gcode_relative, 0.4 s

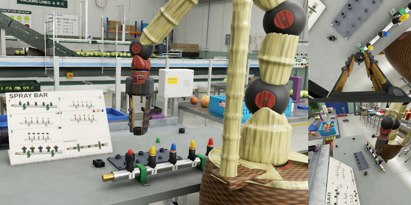R 371 255 1045, 0 1 -100, -68 -74 0, 32. Base. Camera -601 763 1337, 85 -50 -18, -50 -87 4

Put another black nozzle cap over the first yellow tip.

G91 G1 X-36.8 Y-39.8 Z-7.9 A0.0 B-0.1 C34.6 S0.0
